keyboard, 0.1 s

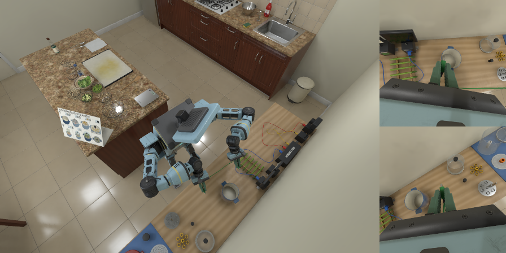R 70 1290 291, 26 75 -61, -92 1 -39, 11. L 322 1293 456, 24 79 -56, -92 0 -40, 11. Base. Camera 1643, -2 85 52, 100 2 0

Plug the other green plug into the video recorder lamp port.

R> x11 L> x11 B -2 14 0.9
